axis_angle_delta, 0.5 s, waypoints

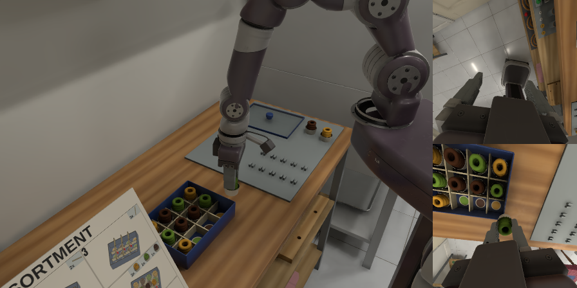R 351 -339 119, 0 -1 -100, -62 -78 1, 30. L 426 231 267, 0 0 -100, 0 -100 0, 94. Base. Camera 682 311 727, -34 -76 -56, -91 40 0

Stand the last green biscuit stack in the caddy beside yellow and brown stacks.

right position: 12.1 6.2 -1.6; rotation: 0.11 -0.09 -0.99 4.8; gripper: 2.4
left position: 0.0 0.0 0.0
base: 0.0 0.0 0.0
